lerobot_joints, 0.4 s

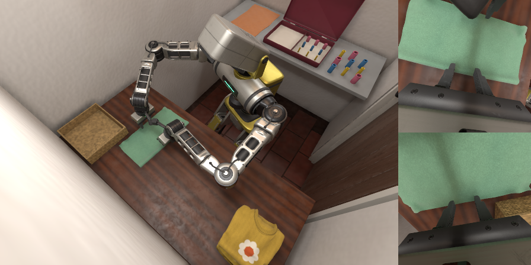R joints 86 36 -96 92 82 -86 -55, 485 -175 876, 4 -10 -99, 93 37 0, 44. L joints 76 23 -88 102 -108 64 12, 432 -43 880, 16 -40 -90, -93 -37 0, 43. Torso joints 387. Base. Camera 554 479 1811, -27 -43 -86, -87 48 3
{"right_j1.pos": 86.5, "right_j2.pos": 35.8, "right_j3.pos": -95.8, "right_j4.pos": 91.8, "right_j5.pos": 81.8, "right_j6.pos": -85.8, "right_j7.pos": -54.7, "right_grip.pos": 40, "left_j1.pos": 76.4, "left_j2.pos": 22.9, "left_j3.pos": -87.9, "left_j4.pos": 102.0, "left_j5.pos": -108.1, "left_j6.pos": 64.4, "left_j7.pos": 12.1, "left_grip.pos": 39, "t1.pos": 387.5, "forward.pos": 0.0, "left.pos": 0.0, "turn_left.pos": 0.0}

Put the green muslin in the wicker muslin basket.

{"right_j1.pos": 83.0, "right_j2.pos": 34.3, "right_j3.pos": -97.4, "right_j4.pos": 90.7, "right_j5.pos": 78.3, "right_j6.pos": -83.0, "right_j7.pos": -53.8, "right_grip.pos": 40, "left_j1.pos": 72.3, "left_j2.pos": 21.0, "left_j3.pos": -89.9, "left_j4.pos": 98.1, "left_j5.pos": -112.2, "left_j6.pos": 59.8, "left_j7.pos": 10.9, "left_grip.pos": 39, "t1.pos": 387.5, "forward.pos": 0.0, "left.pos": 0.0, "turn_left.pos": 0.0}
